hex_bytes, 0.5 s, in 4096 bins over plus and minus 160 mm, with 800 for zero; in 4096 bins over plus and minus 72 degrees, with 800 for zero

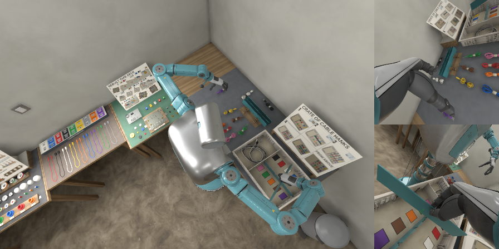R 401 1259 89, 1 100 0, -78 1 63, 0, tips 15 39 124, 21 52 125, 4 53 125. L 38 1142 749, 0 100 0, -100 0 9, 96, tips 15 12 123, 21 -106 124, 4 -106 125. Base. Camera 1450, -16 91 38, 98 17 0

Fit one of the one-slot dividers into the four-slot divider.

6FF4729218027C09DDFE9800800800800800800800800800800800800800800800000800800800800800800800800800800800800
